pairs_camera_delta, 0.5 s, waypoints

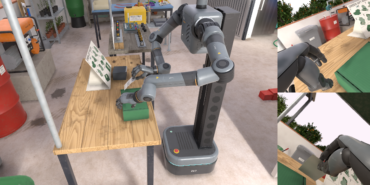R -29 -103 1385, -76 58 28, -64 -60 -48, 0, tips 18 37 124, 24 52 124, 6 51 122, -14 59 121. L -66 70 1158, -8 56 83, 96 26 -8, 47, tips 17 -15 124, 26 -78 125, 6 -79 125, -15 -78 121. Base. Camera 1655, -3 -83 -55

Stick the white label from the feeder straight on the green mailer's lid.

R: position x=+17 y=+51 z=-73 rotation rx=+0.0 ry=-1.2 rz=-1.3 thumb thumb_x=+0 thumb_y=+2 thumb_z=-1 index index_x=+0 index_y=-2 index_z=-1 middle middle_x=+0 middle_y=-1 middle_z=+0 ring ring_x=+0 ring_y=+0 ring_z=+0 | L: position x=+0 y=+0 z=+0 rotation rx=+0.1 ry=+0.0 rz=+0.0 grip=-1 thumb thumb_x=+0 thumb_y=+0 thumb_z=+0 index index_x=+0 index_y=+0 index_z=+0 middle middle_x=+0 middle_y=+0 middle_z=-1 ring ring_x=+0 ring_y=+0 ring_z=+0 | base forward=+0 left=+0 turn_left=+0.0
